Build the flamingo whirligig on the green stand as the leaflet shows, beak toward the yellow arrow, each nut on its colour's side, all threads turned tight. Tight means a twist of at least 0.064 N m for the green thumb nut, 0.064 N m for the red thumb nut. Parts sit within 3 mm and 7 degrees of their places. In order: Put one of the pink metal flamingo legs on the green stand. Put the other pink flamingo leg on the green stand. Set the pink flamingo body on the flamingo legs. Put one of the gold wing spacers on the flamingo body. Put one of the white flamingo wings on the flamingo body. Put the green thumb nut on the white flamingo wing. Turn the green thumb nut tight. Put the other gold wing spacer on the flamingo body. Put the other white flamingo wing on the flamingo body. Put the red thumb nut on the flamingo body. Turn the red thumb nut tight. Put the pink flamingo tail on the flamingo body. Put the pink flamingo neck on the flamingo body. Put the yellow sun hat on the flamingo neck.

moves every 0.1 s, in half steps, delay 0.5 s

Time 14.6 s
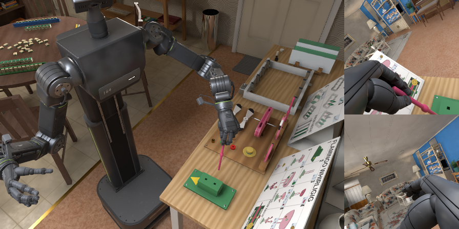C544 R404650341597524499507465407081t513490603i518589604m503590605r489590602l476588586e364698419 L532683395498599487476512596000t513465604i520454606m506454605r492465547l482465543e534669493

hold
hold
hold
hold
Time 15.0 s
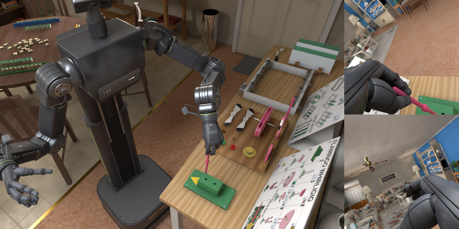C544 R403650340597524499508465407081t513490603i518589604m503590605r489590602l476588586e364698419 L522688390501600499482501598000t513465604i520454606m506454605r492465547l482465543e536664485

hold
L500500504
L502500504
L502500504
hold
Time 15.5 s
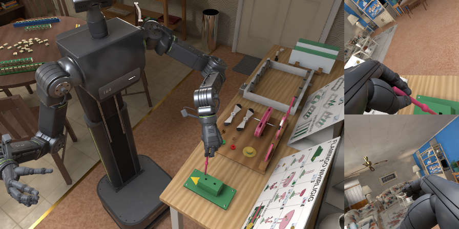C544 R404650341597524499508465407081t513490603i518589604m503590605r489590602l476588586e364697419 L522689390501600499482501598000t513465604i520454606m506454605r492465547l482465543e537663485

hold
hold
L502500504490500499500
L502502504482500501500
L502502506482500501500
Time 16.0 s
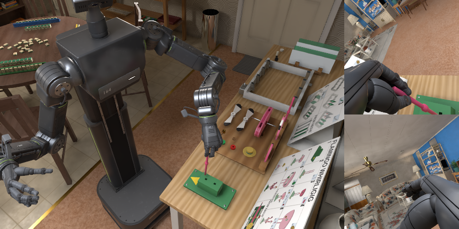C544 R404650341597524499508465407081t513490603i518589604m503590605r489590602l476588586e364697419 L522689391501600499482502598000t513465604i520454606m506454605r492465547l482465543e537663485

hold
hold
L500500502
hold
hold
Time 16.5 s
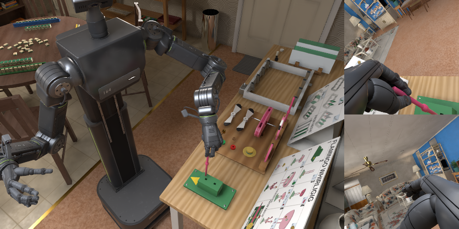C544 R404650341597524499508465407081t513490603i518589604m503590605r489590602l476588586e364697419 L522690391501600493482507598000t513465604i520454606m506454605r492465547l482465543e536665488

L500500502
L500504498
L500508498
L500510498
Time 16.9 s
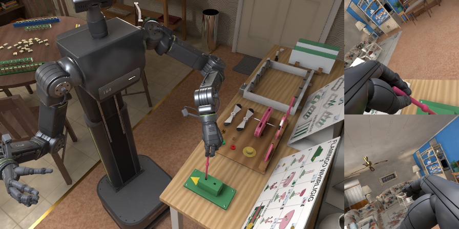C544 R404650341597524499508465407081t513490603i518589604m503590605r489590602l476588586e364697419 L522690391500599490482510598000t513465604i520454606m506454605r492465547l482465543e536665489

L500512500
L500512502
L500512502
L500512504498500498500
L498512504
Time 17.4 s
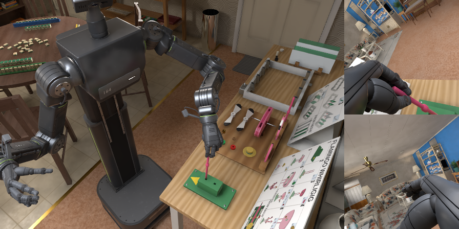C544 R404650341597524499508465407081t513490603i518589604m503590605r489590602l476588586e364697419 L523691390500599490482510598000t513465604i520454606m506454605r492465547l482465543e536666489

L498514506
L498514506498500500500
L500514504
L500514502
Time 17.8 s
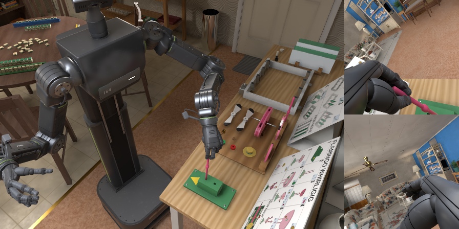C544 R404650341597524499508465407081t513490603i518589604m503590605r489590602l476588586e364697419 L523693390500600490482510598000t513465604i520454606m506454605r492465547l482465543e536666489

L500514502
L498514502
L500514502
L500514502
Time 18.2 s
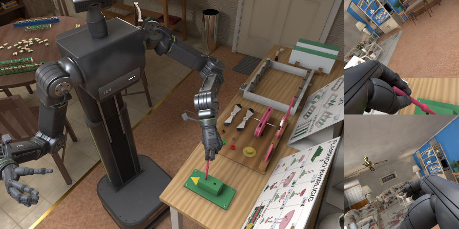C544 R404650341597524499508465407081t513490603i518589604m503590605r489590602l476588586e364697419 L523695391501599489482511598000t513465604i520454606m506454605r492465547l482465543e535668491

L500514502
L500514502
L498514502
L498514502
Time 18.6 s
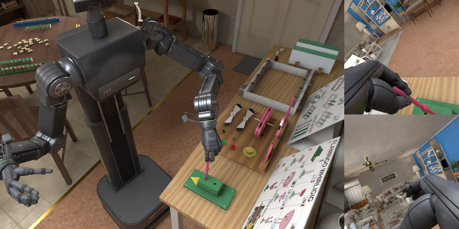C544 R404650341597524499508465407081t513490603i518589604m503590605r489590602l476588586e364697419 L523698391501599489482511598000t513465604i520454606m506454605r492465547l482465543e534669491

L498514502
L500514504
L500512504
hold
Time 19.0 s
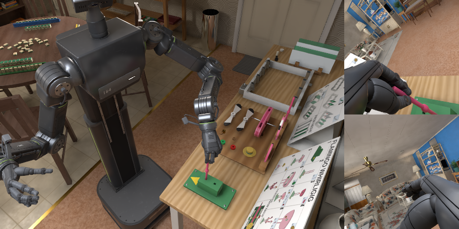C544 R404650341597524499508465407081t513490603i518589604m503590605r489590602l476588586e364697419 L523700391501599489482511598000t513465604i520454606m506454605r492465547l482465543e534669491

hold
hold
Lr500499500
Lt500497499i499501499m500500499r500500501l500500501
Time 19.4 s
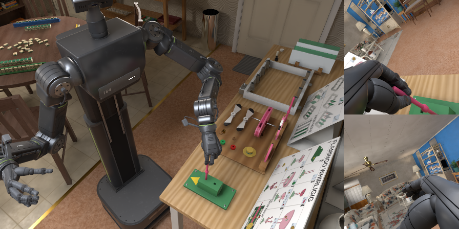C544 R404650341597524499508465407081t513490603i518589604m503590605r489590602l476588586e364697419 L523703391501599489482511598000t513465604i520454606m506454605r492465547l482465543e533670492

Lt500506500i500495499m500494500r500501505l500501503
Lt499511501i500491500m500491501l501502506
Lt499512501i500491500m500491501r500501507l501501504
Lt500507500l500500502
Lt500503500i500498500m500498500l500500501
Ll500500501
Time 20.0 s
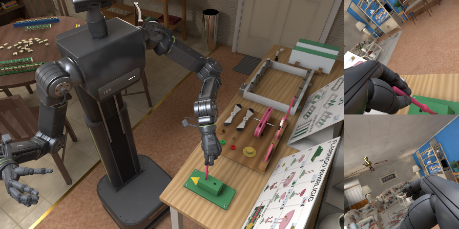C544 R404650341597524499508465407081t513490603i518589604m503590605r489590602l476588586e364697419 L523703391501599489482511598000t513466604i520453606m506453605r492465548l481465543e533670492

Ll500501502
Ll500500501
L500494502l500500501
L500472504
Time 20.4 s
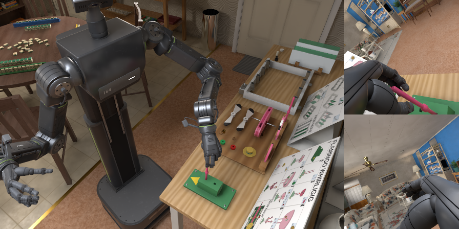C544 R404650341597524499508465407081t513490603i518589604m503590605r489590602l476588586e364697419 L523703391501599489482511598020t513477605i520444606m506444606r492466555l482467548e533671492

L503446510500498500500
L519426521500492500500
L542420535502484502500
L573430551502474502500
L598446565504468504500
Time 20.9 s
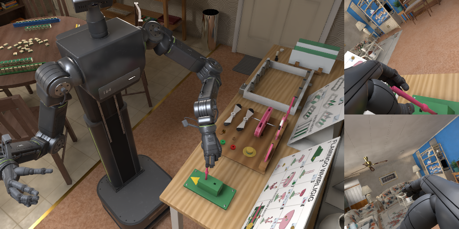C544 R404650341597524499508465407081t513490603i518589604m503590605r489590602l476588586e364697419 L523703391501599489482511598021t513477605i520444606m506444606r492466555l482467550e533670492

L613460572506464504500
L619470576506462502500e520456563
L621478576506464502500
L621482578506466502500
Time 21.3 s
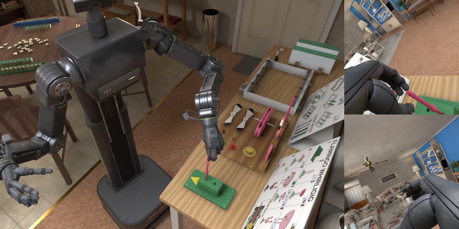C544 R404650341597524499508465407081t513490603i518589604m503590605r489590602l476588586e364697419 L525694393501599489478511597021t513477605i520444606m506444606r492466555l482467550e536667493

L621488580506468502500
L621490582506468500500
L618492586506468500500
L618492586506468500500
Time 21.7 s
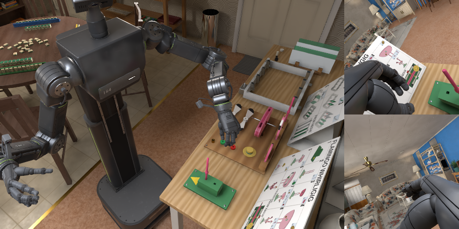C544 R404650341597524499508465407081t513490603i518589604m503590605r489590602l476588586e364698419 L542686404501600492461508592021t513477605i520444606m506444606r492466555l482467550e539660502

L616494588506468500500
L614492590504468500500
L612494592504470498500
L610492594504470498500
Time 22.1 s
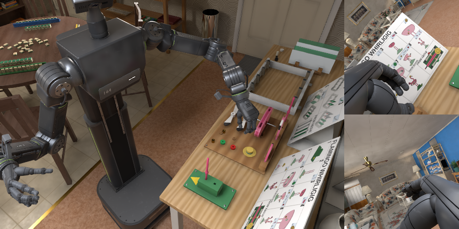C544 R404650341597524499508465407081t513490603i518589604m503590605r489590602l476588586e364698419 L564684418501600495443504582021t513477605i520444606m506444606r492466555l482467550e540653514

L610494596504468498500
L610494596502468498500e499478518
L610494596502466496500
L610498596500466496500
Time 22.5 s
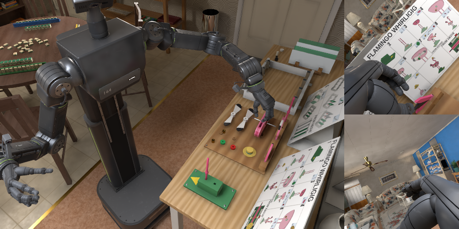C544 R404650341597524499508465407081t513490603i518589604m503590605r489590602l476588586e364698419 L582683432500600498429502571021t513477605i520444606m506444606r492466555l482467550e540649520

L610502596500464498500
L608510595500462498500
L604520595502460500500
L592532588502460502500
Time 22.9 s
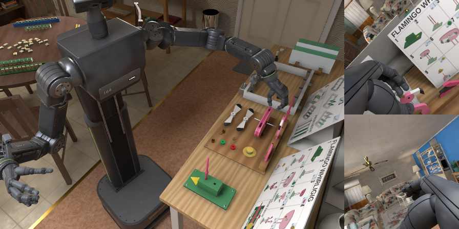C544 R404650341597524499508465407081t513490603i518589604m503590605r489590602l476588586e364698419 L600682447501600499418501557021t513477605i520444606m506444606r492466555l482467550e540646523

L566550567502470502500
L539558541500480500500
L517546519
L504526506
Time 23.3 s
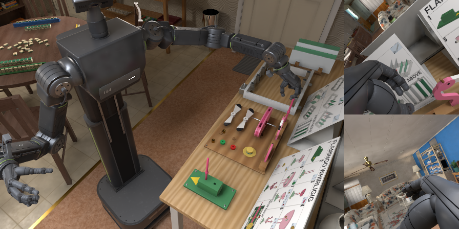C544 R404650341597524499508465407081t513490603i518589604m503590605r489590602l476588586e364698419 L616683460501600499410501543021t513477605i520444606m506444606r492466555l482467550e540645522

hold
hold
hold
L498498500
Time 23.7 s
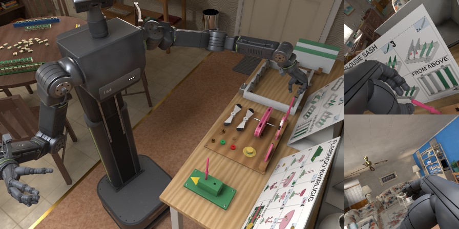C544 R404650341597524499508465407081t513490603i518589604m503590605r489590602l476588586e364698419 L629691473499600500403499525021t513477605i520444606m506444606r492466555l482467550e542648516

hold
L498502500
L498516498
L498534496500502500500
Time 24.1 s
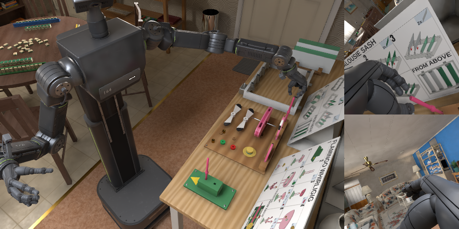C544 R404650341597524499508465407081t513490603i518589604m503590605r489590602l476588586e364698419 L630693473500600500403500524021t513477605i520444606m506444606r492466555l482467550e541648516

L498548496
L498550498
L498544500
L498532500
L498518502
hold
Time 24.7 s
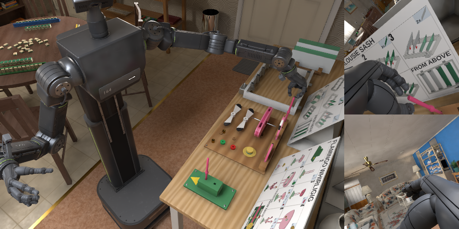C544 R404650341597524499508465407081t513490603i518589604m503590605r489590602l476588586e364698419 L630696472500600500403500524021t513477605i520444606m506444606r492466555l482467550e541650514

hold
hold
hold
hold
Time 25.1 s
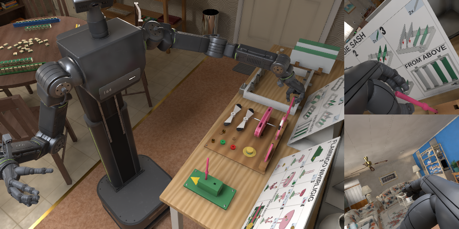C544 R404650341597524499508465407081t513490603i518589604m503590605r489590602l476588586e364698419 L630704472500600500403500525021t513477605i520444606m506444606r492466555l482467550e541652513

hold
L496496500
hold
L496498500
L496498500
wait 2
Lt500499500i500501500m500501500
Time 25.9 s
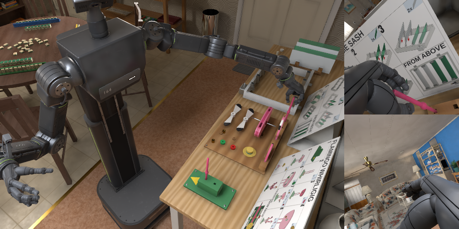C544 R404650341597524499508465407081t513490603i518589604m503590605r489590602l476588586e364698419 L630704472500600500403500525021t513477605i520444606m506444606r492466555l482467550e541652513

Lt500494500i500506500m500506500
hold
Lt500494500i500506500m500506500
Lt500495500i500506500m500506500
Lt500495500i500506500m500506500
Lt500495500i500507500m500506500
Lt500498499i499502499m500502499
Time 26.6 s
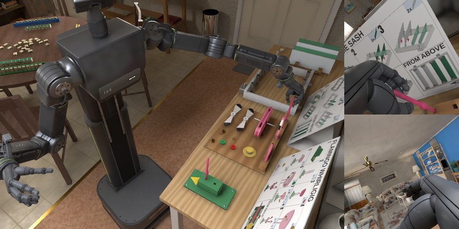C544 R404650341597524499508465407081t513490603i518589604m503590605r489590602l476588586e364698419 L630704472500600500403500525015t513474605i520447606m506447606r492466555l482467550e541652513

Lt500493497i499503498m499504497r500500499l501500499
Lt501491496r500500497l501500498
Lt500492497
Lt500494498l500500498
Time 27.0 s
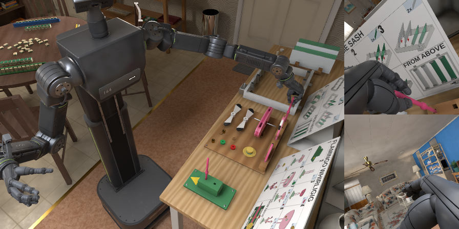C544 R404650341597524499508465407081t513490603i518589604m503590605r489590602l476588586e364698419 L629704472500600500403500525002t513469605i521455606m506454607r492466555l482467550e541652513

Lr500500498l500500498
Lr500500498
hold
Lt499495499m500504499r500499498l500499498
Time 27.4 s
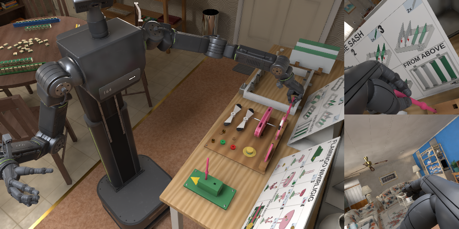C544 R404650341597524499508465407081t513490603i518589604m503590605r489590602l476588586e364698419 L630704472500600500403500525000t513467604i520456605m505454605r492466553l482467548e541652513

hold
L498492500
L498476500
L498454502
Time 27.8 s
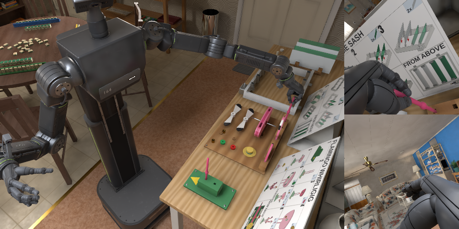C544 R404650341597524499508465407081t513490603i518589604m503590605r489590602l476588586e364698419 L630704472500600500403500525000t513467604i520456605m505454605r492466551l482467546e541652513

L498436502
L494424500500502500500
L479418489502512500500e502466526
L459416477502522500500
L438426464502534500500t498494498m500505497
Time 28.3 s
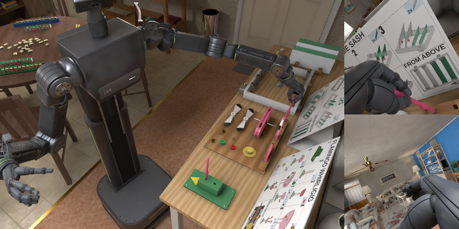C544 R404650341597524499508465407081t513490603i518589604m503590605r489590602l476588586e364698419 L630702472500600500403500525000t513467604i520456605m505454606r492465550l482466545e541652513

L423440453502542502500i499502500r499499499
L412454442502548504500t498492497m500506497l500499499
L404464431502550504500r500499498
L401472421502550504500i499503499r500499498l500499499
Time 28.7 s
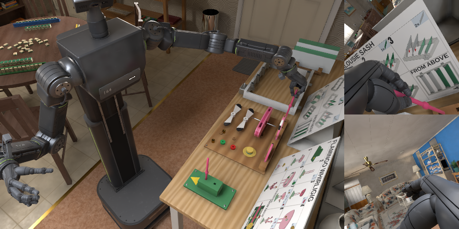C544 R404650341597524499508465407081t513490603i518589604m503590605r489590602l476588586e364698419 L628691471500600501404500528000t513467604i520456605m505454606r492465550l482466545e541648516

L398478413500550504500l500500499
L398482405498548504500
L398488401496546504500
L399492397496544504500
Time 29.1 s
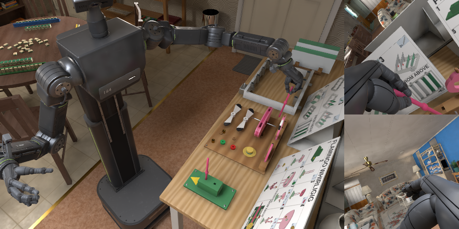C544 R404650341597524499508465407081t513490603i518589604m503590605r489590602l476588586e364698419 L615681462500600502414499551000t513467604i520456605m505454606r491465549l482465544e540644524

L401494395494544504500
L401494395494542502500
L403494395494540502500e509518453
L401496397494540500500
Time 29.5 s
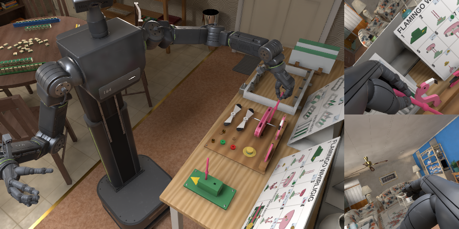C544 R404650341597524499508465407081t513490603i518589604m503590605r489590602l476588586e364698419 L600678448499600502430498572000t513467604i520457605m505454606r491464547l482465543e540644523

L399498399494540500500
L396498401494540500500
L396500403494540500500t498493497i500501499
L394502407494542500500t497494498m500505497
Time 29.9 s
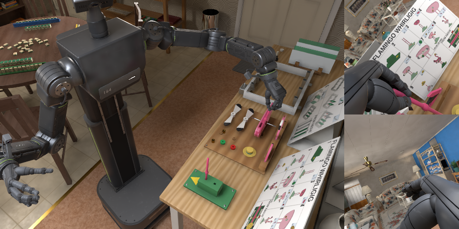C544 R404650341597524499508465407081t513490603i518589604m503590605r489590602l476588586e364698419 L586677433499600500446499584000t513467604i520457605m505454606r491464547l482465543e541647519

L392504409496542500500t498495498i500501500r500500501l501500501
L392506411498544500500
L390510412500544500500i500501500r500501501
L389516416502546498500
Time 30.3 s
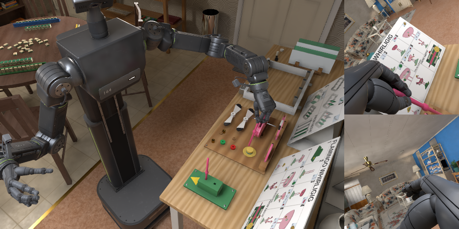C544 R404650341597524499508465407081t513490603i518589604m503590605r489590602l476588586e364698419 L568677415499600498469502595000t513467604i520457605m505454606r491464547l482465543e542651508

L389520418502548498500
L395524425502546496500e485506419
L408532436504542498500t499493498m499506497e489496429
L435544458502530498500t499492497m499507496r500499499e491498453
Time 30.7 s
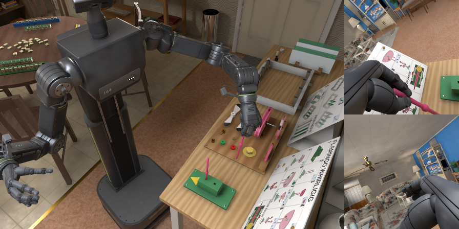C544 R404650341597524499508465407081t513490603i518589604m503590605r489590602l476588586e364698419 L554678402499600497489503599000t512467604i520456605m506454606r492464548l482465544e542654499

L463550477l500500499
L486540493i499501499m499507497
L496522502i499502499r500500499
hold
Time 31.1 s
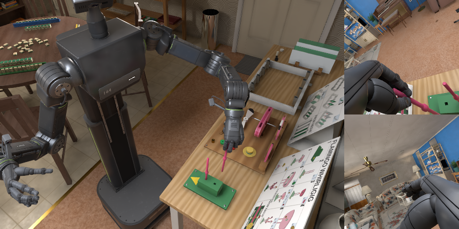C544 R404650341597524499508465407081t513490603i518589604m503590605r489590602l476588586e364698419 L536682388499600499515501599000t512467604i520457605m506454605r492465548l482465544e540657485

Lt501492498i499504499m500505498
hold
hold
Lt501493498i499503499
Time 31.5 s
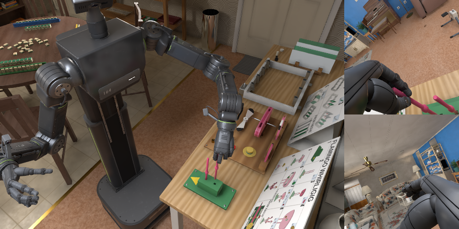C544 R404650341597524499508465407081t513490603i518589604m503590605r489590602l476588586e364698419 L530689384500600500525500597000t512467604i520456605m505454605r492464548l482465543e538658479

Lt500495498i499502499m500504498r500500501l500500501
hold
L502500504
Lr500500501
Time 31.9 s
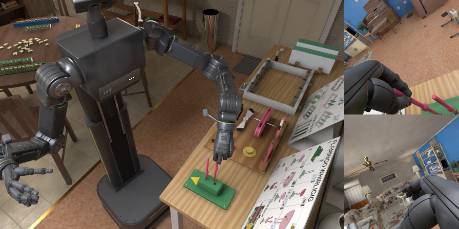C544 R404650341597524499508465407081t513490603i518589604m503590605r489590602l476588586e364698419 L530689384500600500525500597000t513466604i520457605m505454606r492464547l482465543e538658479

hold
L500498502
hold
hold
